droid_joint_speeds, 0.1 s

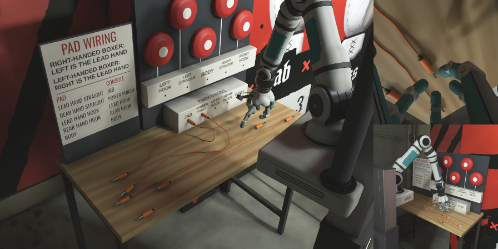R joints 31 33 126 -41 8 99, 454 -266 80, 17 -22 -96, -2 -98 22, 103, tips 0 -119 127, 20 -6 146, 18 24 146, -18 25 147, -20 -6 146. Torso joints 761. Base. Camera -245 955 942, 56 -61 -56, -73 -68 1

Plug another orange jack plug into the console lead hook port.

[0.08, 0.00, 0.05, -0.55, -0.04, 0.78, 0.34, 0.000, 0.000, 0.000, 0.000, 0.000, 0.000, 0.000, 0.000, 0.000, 0.000, 0.000, 0.000, 0.000, 0.000, 0.000, 0.000, 0.000, 0.000, 0.00]
